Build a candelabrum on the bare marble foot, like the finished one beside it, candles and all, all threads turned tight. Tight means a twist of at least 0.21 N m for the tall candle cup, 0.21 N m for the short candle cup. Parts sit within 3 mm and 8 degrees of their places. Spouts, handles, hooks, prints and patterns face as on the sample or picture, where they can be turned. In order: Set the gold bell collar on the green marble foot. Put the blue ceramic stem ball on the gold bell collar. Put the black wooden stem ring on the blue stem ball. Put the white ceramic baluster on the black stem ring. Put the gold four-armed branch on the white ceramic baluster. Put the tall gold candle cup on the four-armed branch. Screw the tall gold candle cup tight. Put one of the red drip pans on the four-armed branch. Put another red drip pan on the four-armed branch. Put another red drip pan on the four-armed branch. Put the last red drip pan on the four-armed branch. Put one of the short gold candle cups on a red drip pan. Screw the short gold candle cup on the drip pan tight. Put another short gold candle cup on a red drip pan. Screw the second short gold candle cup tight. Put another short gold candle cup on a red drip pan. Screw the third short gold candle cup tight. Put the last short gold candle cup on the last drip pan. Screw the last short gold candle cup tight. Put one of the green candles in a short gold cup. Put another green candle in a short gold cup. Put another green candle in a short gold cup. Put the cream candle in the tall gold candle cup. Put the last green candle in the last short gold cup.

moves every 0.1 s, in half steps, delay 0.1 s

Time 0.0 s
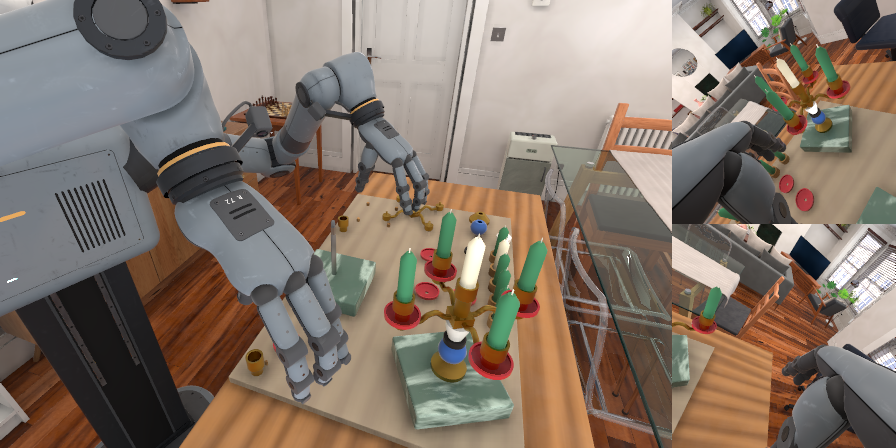C531 R484560309500600500575500434096t517487622i529606624m506607625r482607621e390525277 L516576401499600500425499566096t517513622i529394623m506393625r482393621e454584471

hold
R500494500 L500494500
R500482500e500482500 L500482500e500482500
R500466500e500466500 L498468500e498466500
R498454500e500456500 L498454500e500456500
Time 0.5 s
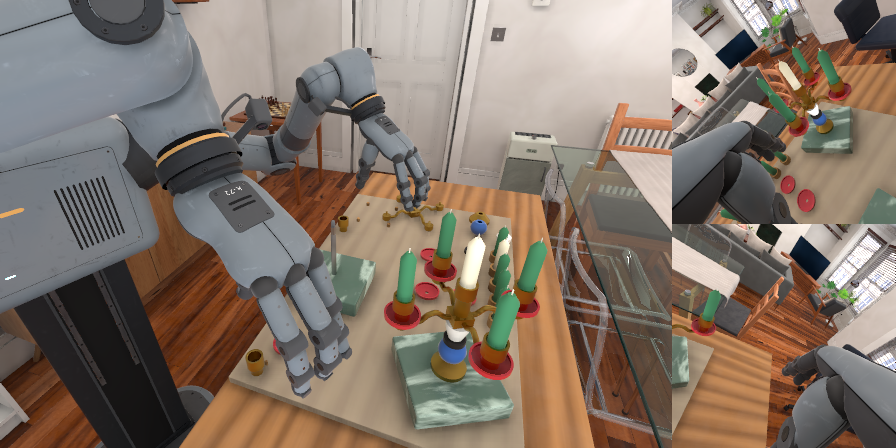C531 R484557309500600500575500434096t517487622i529606624m506607625r482607621e390524277 L517573401499600500425499566096t517513622i529394623m506393625r482393621e454582471

R498448500e500454502 L498446500e506452499
R498452500e500456502 L500452500e504456499
R500458500e500460500 L500460500e500460500
R500462500e500460500 L500462500e498460500
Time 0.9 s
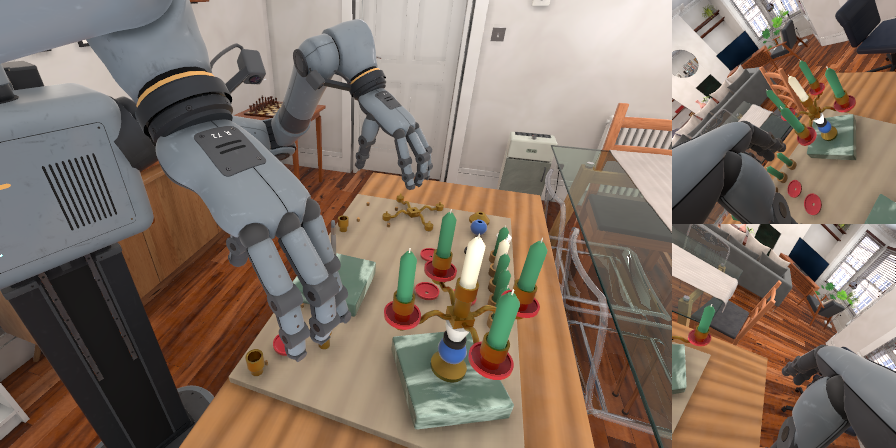C531 R483546309500600500575500434096t517487622i529606624m506607625r482607621e390514277 L516563401499600500425499566096t517513622i529394623m506393625r482393621e455572471

R500460500e500460500 L500458500e500460500
R500462500e500462500 L500460500e500462500
R500470500e500466498 L500470500e496466501
Re500478498 L500486500e492480501
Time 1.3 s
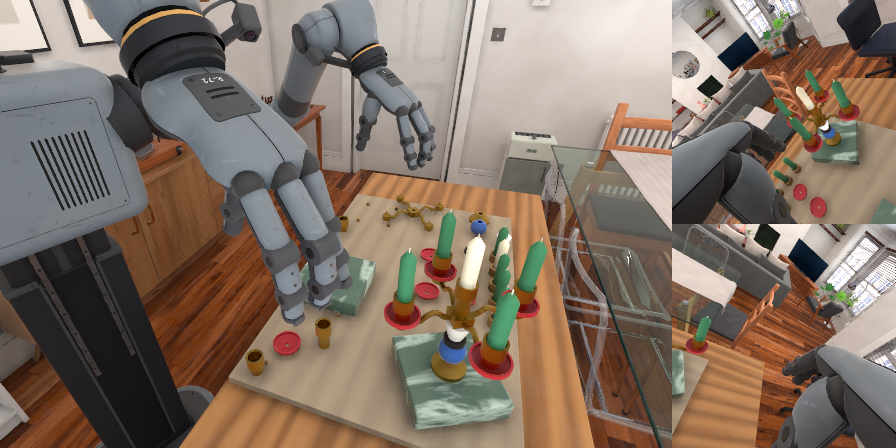C531 R484538309501600500575499434096t517487622i529606624m506607625r482607621e390505277 L516554401499600500425499566096t517513622i529394623m506393625r482393621e455563471

hold
hold
R500498500
hold
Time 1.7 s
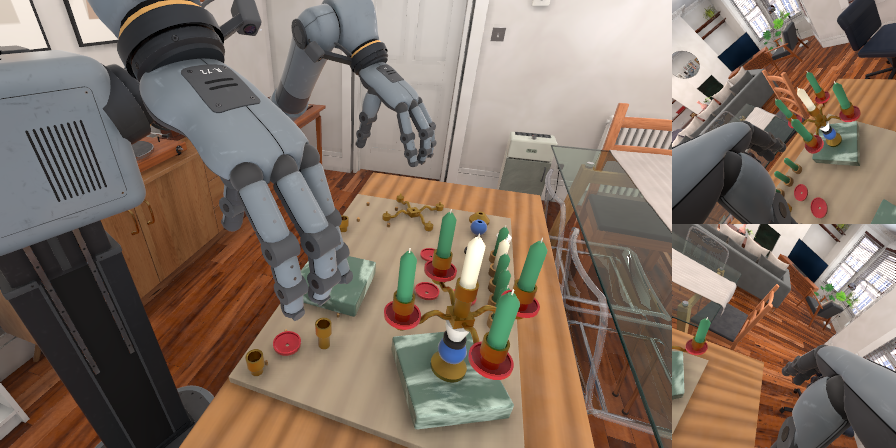C531 R484537309500600500575500434096t517487622i529606623m506607625r482607621e390503277 L517553401499600500425499566096t517513622i529394623m506393625r482393621e454561471

hold
B500500496
B500500489
B500500480
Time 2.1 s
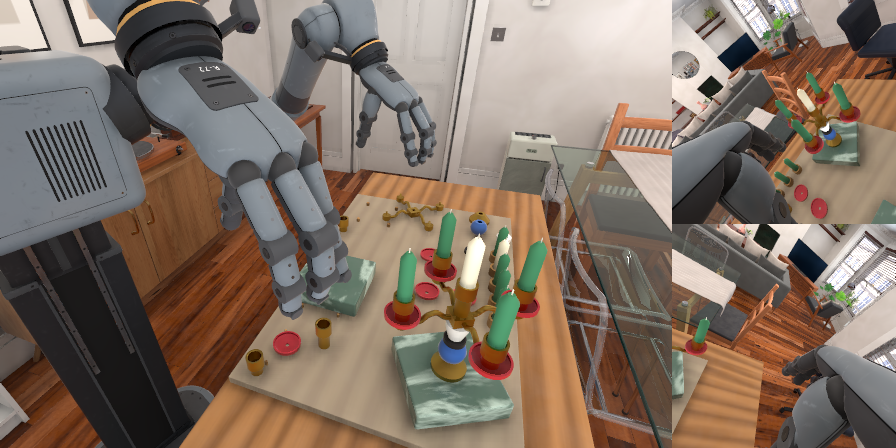C531 R483537309500600500574499433096t517487622i529606623m506607625r482607621e390503277 L517553400499600500426499567096t517513622i529394623m506393625r482393621e454561471

R499500496 B500500472
L498500496 B500500464
B500500457
L498498498 B500500450
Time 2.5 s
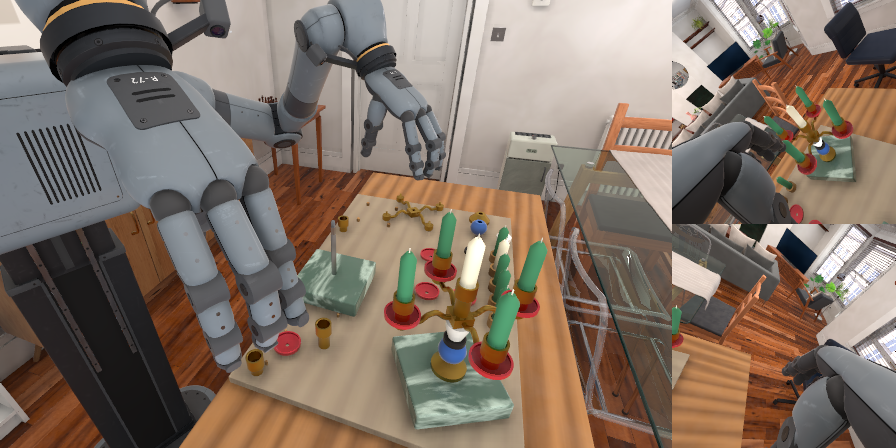C531 R476537298500600500568499427096t517487622i529606623m506607625r482607621e381503275 L517553386499600500432499573096t517513622i529394623m506393625r482393621e460561463

L498498498 B500500444
R498500498 B500500438
B500500433
B500500429
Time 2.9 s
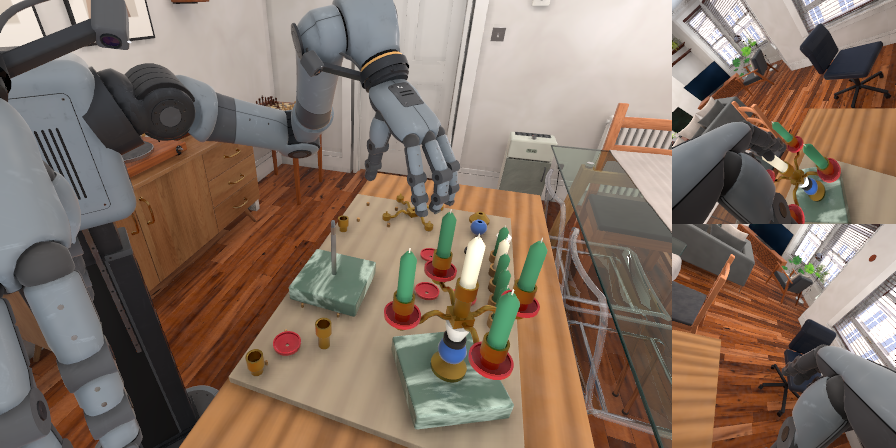C531 R459537280500600500554500416096t517487622i529606623m506607625r482607621e363503274 L515553360499600500446499584096t517513622i529394623m506393625r482393621e472561446

B500500425
R496498501 B500500422
L499500498 B500500419
B500500417
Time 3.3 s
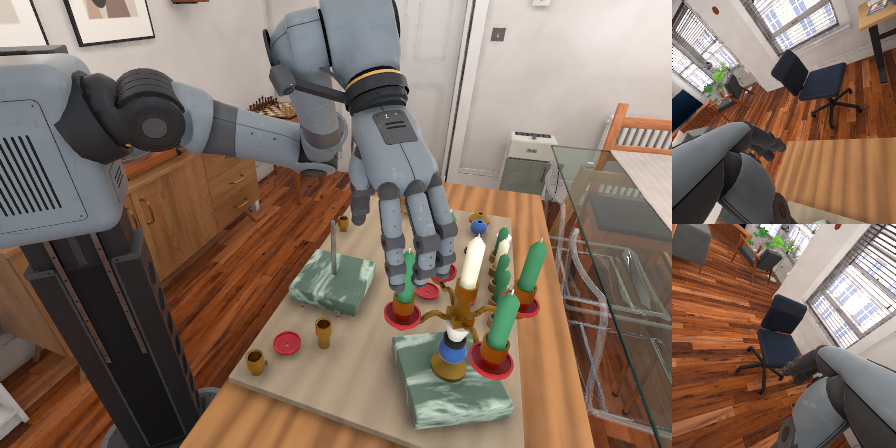C531 R432537261500600500533500406096t517487622i529606623m506607625r482607621e338503278 L505553326499600501467499594096t517513622i529394623m506393625r482393621e483561421

L498498501 B500500416
L498498501 B500500417
B500500418
B500500420
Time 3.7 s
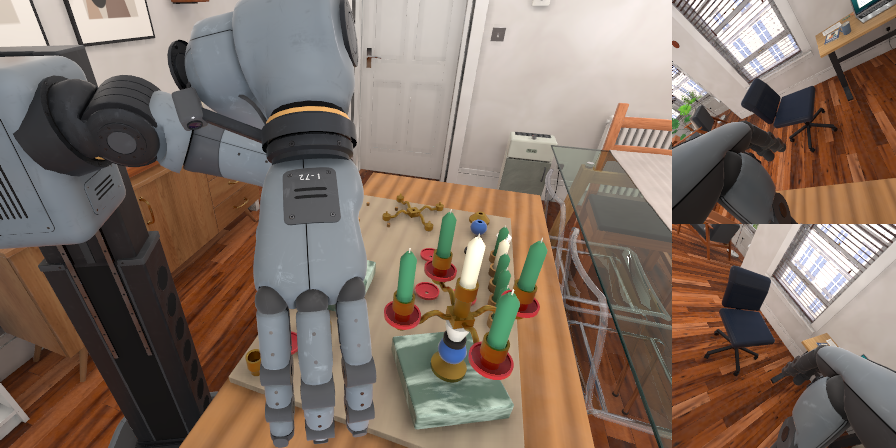C531 R398537249500600500509500400096t517487622i529606623m506607625r482607621e312503288 L486553293500600501491499600096t517513622i529394623m506393625r482393621e489561390

B500500423
B500500427
B500500431
B500500436
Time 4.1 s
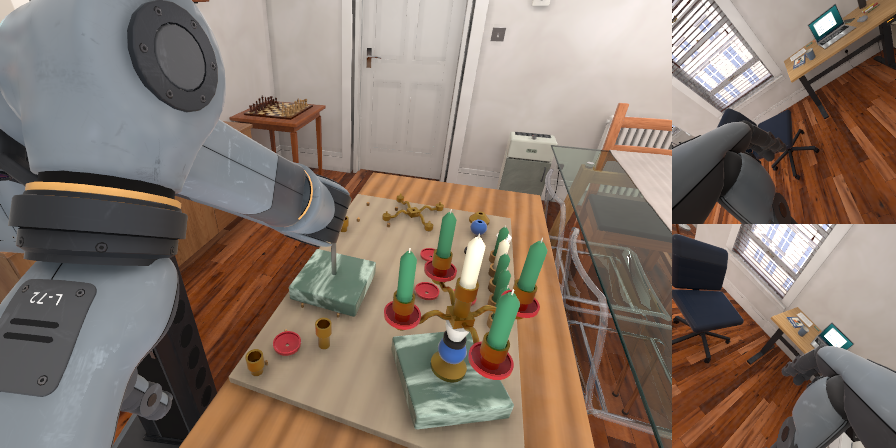C531 R366537245500600500486500401096t517487622i529606623m506607625r482607621e290503304 L461553268500600501514499599096t517513622i529394623m506393625r482393621e486561362

B500500441
B500500448
R503500500 L503500502 B500500455
B500500463
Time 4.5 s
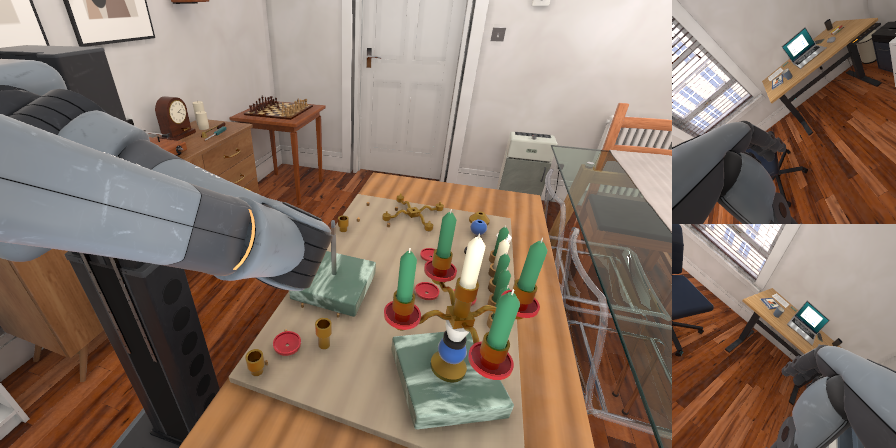C531 R342537247500600500469500405096t517487622i529606623m506607625r482607621e277503319 L439553253500600501531499595096t517513622i529394623m506393625r482393621e480561340

B500500469
B500500477
R502498501 L502500501 B500500485
R504498500 L504500502
